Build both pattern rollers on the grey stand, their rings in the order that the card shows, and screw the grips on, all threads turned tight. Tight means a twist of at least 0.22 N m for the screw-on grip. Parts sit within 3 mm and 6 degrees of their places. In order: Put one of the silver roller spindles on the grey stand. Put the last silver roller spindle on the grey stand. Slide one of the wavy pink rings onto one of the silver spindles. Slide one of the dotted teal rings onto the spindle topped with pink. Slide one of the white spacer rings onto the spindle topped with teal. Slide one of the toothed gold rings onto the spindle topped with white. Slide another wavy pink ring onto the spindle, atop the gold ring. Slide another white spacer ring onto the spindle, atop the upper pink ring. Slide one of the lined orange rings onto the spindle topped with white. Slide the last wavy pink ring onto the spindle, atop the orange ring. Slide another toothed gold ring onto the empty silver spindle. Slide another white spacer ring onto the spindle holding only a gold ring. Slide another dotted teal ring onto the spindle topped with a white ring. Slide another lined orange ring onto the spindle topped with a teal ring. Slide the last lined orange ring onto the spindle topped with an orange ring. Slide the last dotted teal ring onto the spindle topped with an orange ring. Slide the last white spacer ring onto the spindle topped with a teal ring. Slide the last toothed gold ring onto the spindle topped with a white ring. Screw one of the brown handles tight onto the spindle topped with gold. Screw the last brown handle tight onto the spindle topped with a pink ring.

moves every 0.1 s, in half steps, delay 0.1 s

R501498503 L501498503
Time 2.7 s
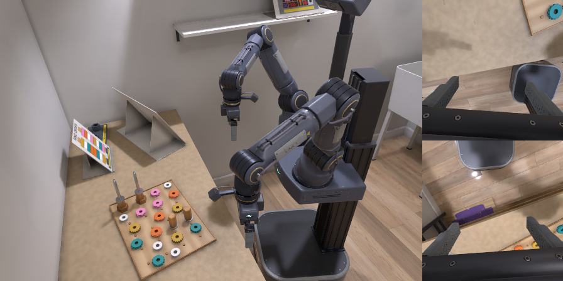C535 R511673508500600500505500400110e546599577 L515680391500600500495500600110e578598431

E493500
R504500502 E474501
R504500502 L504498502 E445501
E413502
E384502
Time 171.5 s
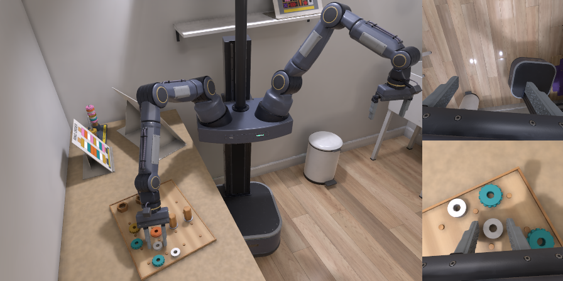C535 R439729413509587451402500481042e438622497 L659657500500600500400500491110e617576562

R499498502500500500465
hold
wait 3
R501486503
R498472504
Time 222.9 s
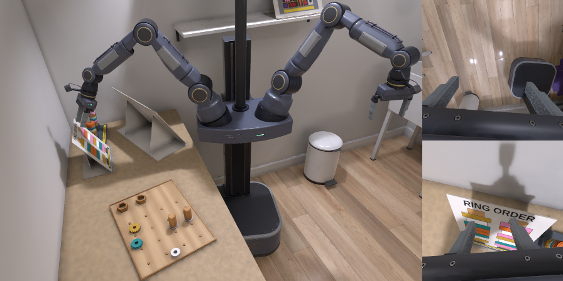C535 R339675538461587469437500578056e427582564 L659657500500600500400500491110e617576562

R542492396500482500500e509494487
R548492394498480499500
R547492398498480499500
R548494401500482500500
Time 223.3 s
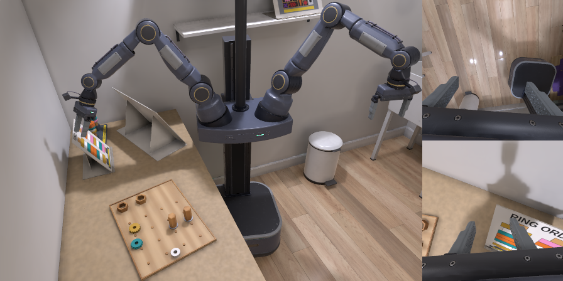C535 R348674515466587464427500568056e429581560 L659657500500600500400500491110e617576562

R548496406500482500500
R542498421500484500500
R537500436498488499500
R541502431498486499500
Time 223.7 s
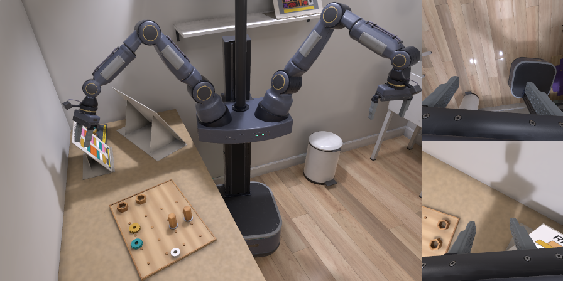C535 R357673495471587460419500558056e430581556 L659657500500600500400500491110e617576562

R550506420500484500500
R558512408499482502500
R562518406499480502500
R561524410500480500500e485520465
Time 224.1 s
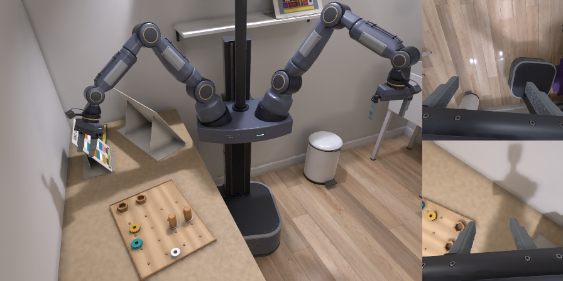C535 R367675479475587457413500549056e429582550 L659657500500600500400500491110e617576562

R563530411498480499500
R564536414498480499500
R566542419500480500500
R567548420500480500500
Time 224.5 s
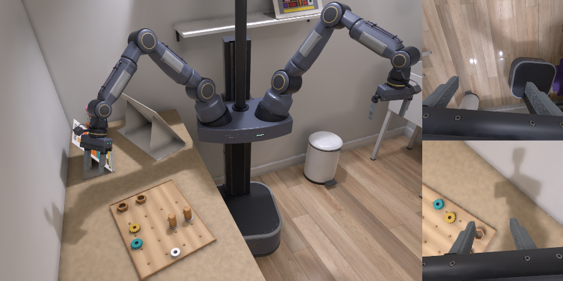C535 R380681460482587453407500536056e426587542 L659657500500600500400500491110e617576562

R568552423498480499500
R566556427498480499500
R564558432500480500500
R565560433500480500500
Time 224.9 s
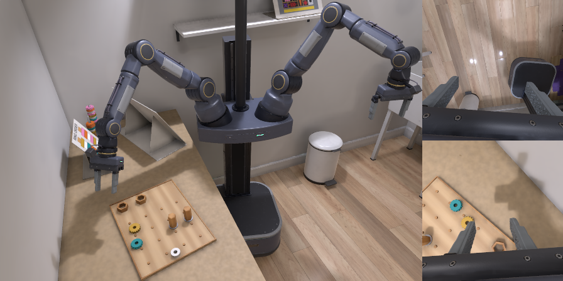C535 R394692443490587451402500522056e425595529 L659657500500600500400500491110e617576562

R565560433499482502500
R565560433497482501500
R565560433498480499500
R558562438500482500500
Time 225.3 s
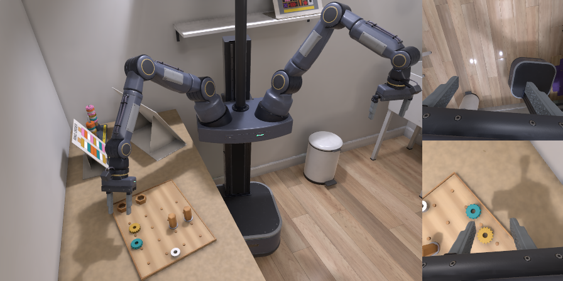C535 R408706428496587450400500508056e426605516 L659657500500600500400500491110e617576562

R552558446500484500500
R537546465500486500500
R520532484498492499500
R506514494497496501500
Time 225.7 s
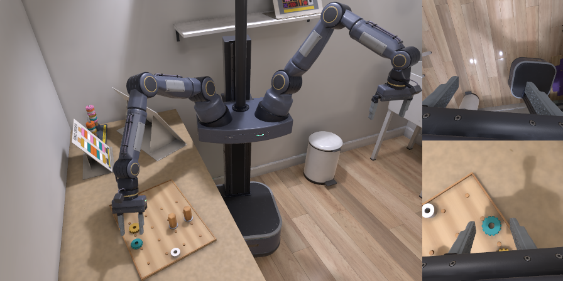C535 R418718417502587451400500496056e428617506 L659657500500600500400500491110e617576562

R502504501
hold
hold
hold
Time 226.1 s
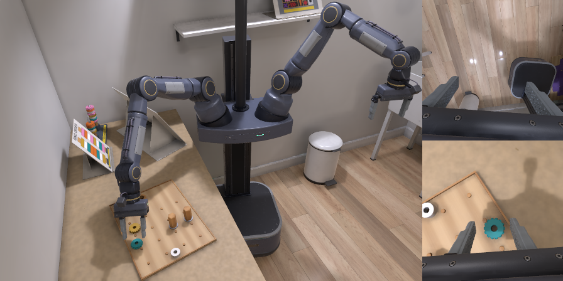C535 R419720416503587450400500494056e428619505 L659657500500600500400500491110e617576562

hold
hold
R500496504
hold
R499498502
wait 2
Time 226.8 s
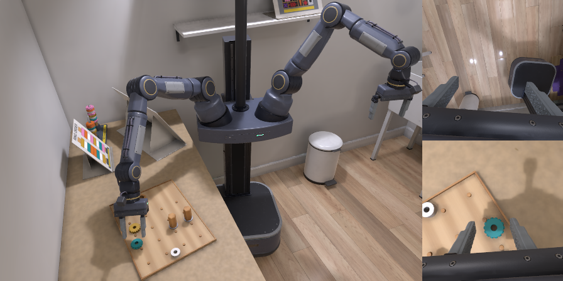C535 R419720416503586450400500494056e428619505 L659657500500600500400500491110e617576562

R499506502
R499518502
R500532500
R500540500
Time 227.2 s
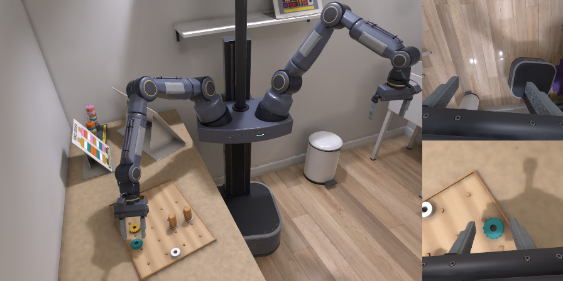C535 R419722416503587450400500494056e427620505 L659657500500600500400500491110e617576562

R499536502
R499522502500500500460
R501510503500500500460
R501504503500500500460
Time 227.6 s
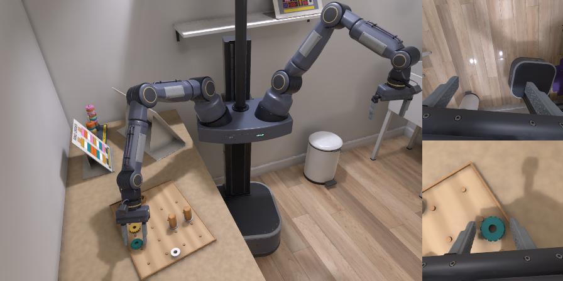C535 R419729416503587450400500494056e427626503 L659657500500600500400500491110e617576562

hold
R499498502500500500460
R501498503500500500490
R502498501500500500490
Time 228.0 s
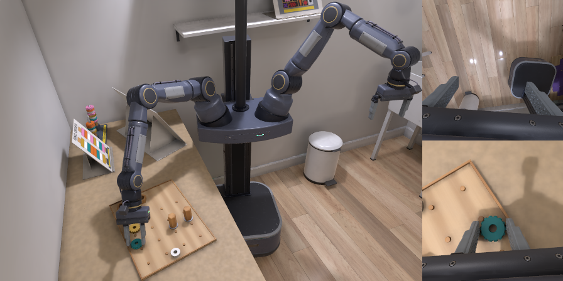C535 R419730416503587450400500494043e427626503 L659657500500600500400500491110e617576562

R502498501500500500490
hold
R499498502
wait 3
R501484503
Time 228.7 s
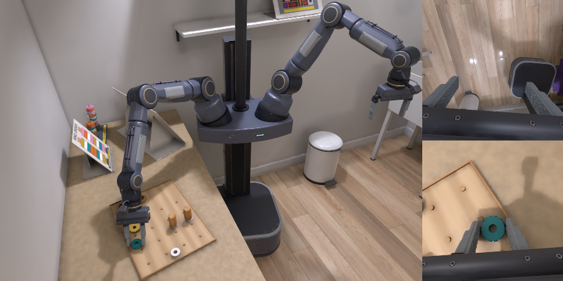C535 R419730416503587450400500494043e427626503 L659657500500600500400500491110e617576562

R497470505
R490460519500506500500
R480458537500510500500
R467462562500516500500
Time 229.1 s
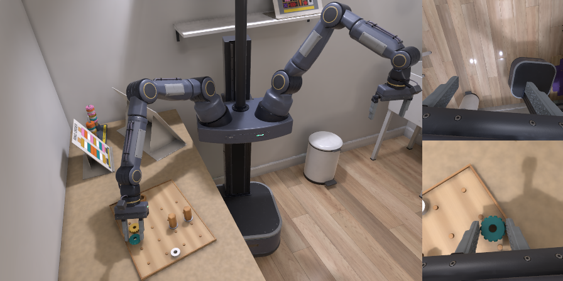C535 R418724419502587450400500497043e427621505 L659657500500600500400500491110e617576562

R453468584500518500500
R445470598500520500500
R445472600500520500500
R446474596500520500500
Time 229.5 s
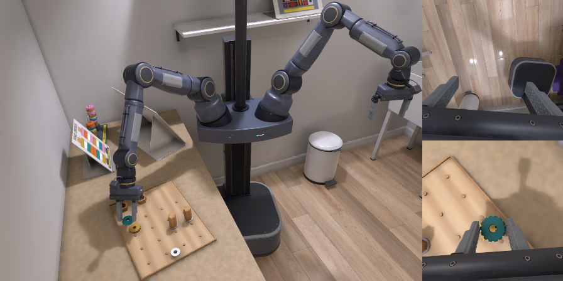C535 R408717436495586450400500510043e424609514 L659657500500600500400500491110e617576562

R445476598501520498500
R445474600501520498500
R445474598500518500500
R448476597500518500500
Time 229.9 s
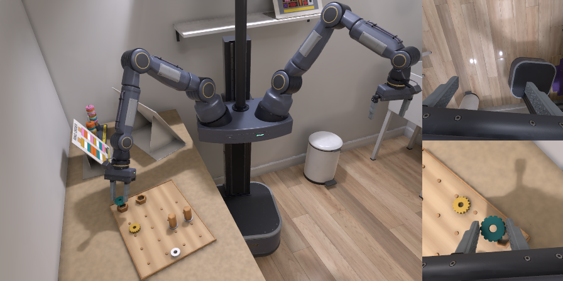C535 R396712456488587451403500524043e421600528 L659657500500600500400500491110e617576562

R447476599500520500500
R445474600500520500500
R445474600500520500500
R445474600500520500500
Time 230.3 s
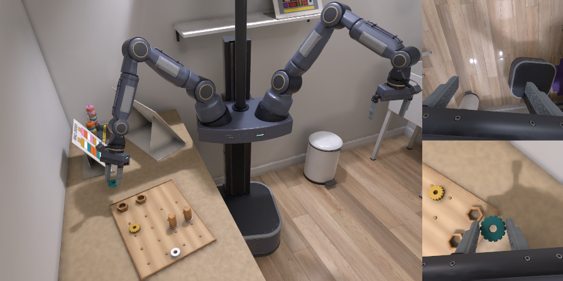C535 R385707477481586453407500538043e419594543 L659657500500600500400500491110e617576562

R445474598500520500500
R445474600500520500500
R448476597500520500500e506486565
R446476601500520500500e509488564
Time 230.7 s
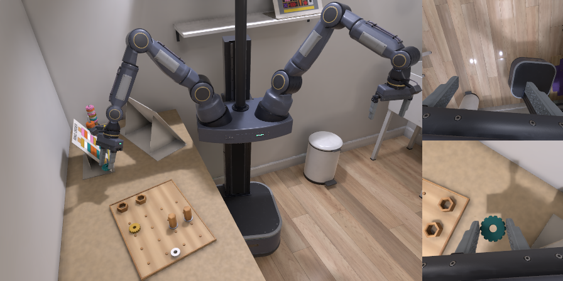C535 R373702497474586457414500551043e419589557 L659657500500600500400500491110e617576562

R446474601500520500500e510488558
R445474600500520500500e514488550
R446474601500520500500e512492545
R447476599500520500500e512494541
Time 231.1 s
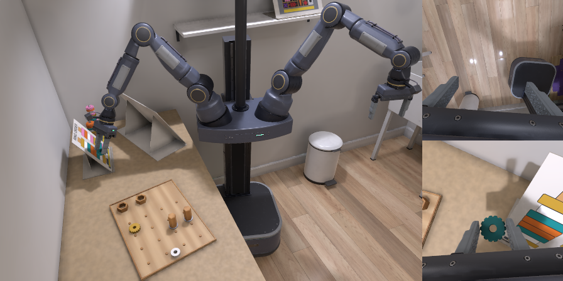C535 R362697518469587461422500563043e421587569 L659657500500600500400500491110e617576562

R445474602500520500500
R446476601500520500500
R446474601500520500500e508494506
R447476599500520500500e503496490
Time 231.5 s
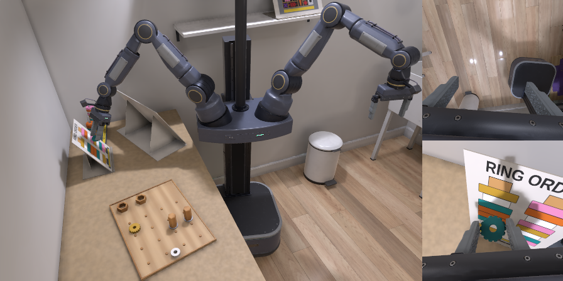C535 R351691539463587466432501574043e424585577 L659657500500600500400500491110e617576562

R446474596502520501500e499500488
R446474601502520501500e494504490
R447474599500520500500e488508489
R447476599500520500500e481514490
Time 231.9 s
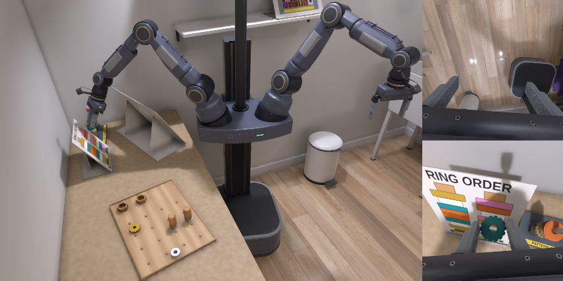C535 R339686560459587472444500583043e424585576 L659657500500600500400500491110e617576562

R448478597502520501500
R450484594502520501500
R457490586500520500500
R470500561500514500500
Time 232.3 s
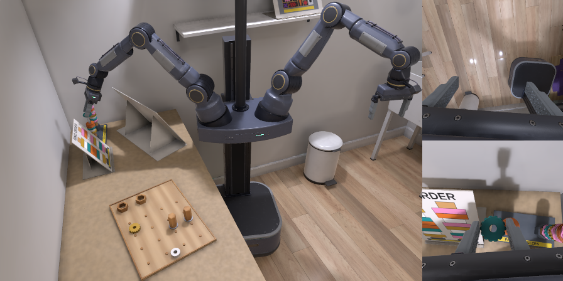C535 R328682579456587478456500590043e419589576 L659657500500600500400500491110e617576562

R483508536499510502500
R492508516
hold
hold
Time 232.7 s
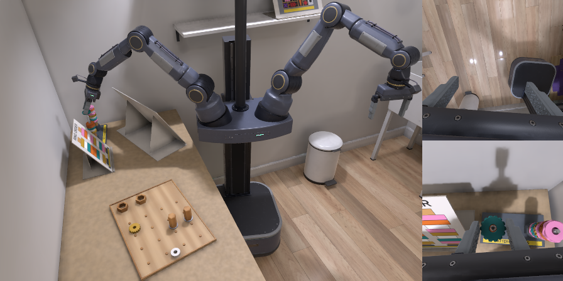C535 R325684586454587481462500592043e416593578 L659657500500600500400500491110e617576562

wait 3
R503500499
hold
R501498498
hold
